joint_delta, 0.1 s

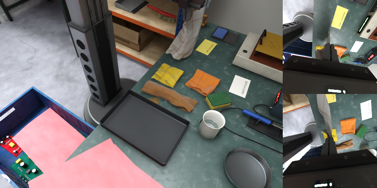R joints 80 1 -101 107 -69 -15 103, 381 54 310, -1 23 -97, 100 -1 -1, 2. L joints 72 47 -97 122 -74 -20 74, 386 268 269, 1 -9 -100, 100 2 0, 2. Torso joints 944. Base. Camera 637 -634 741, -35 51 -79, 83 56 0

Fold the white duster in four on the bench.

R493487493491500490504498 L542479461520471510547498
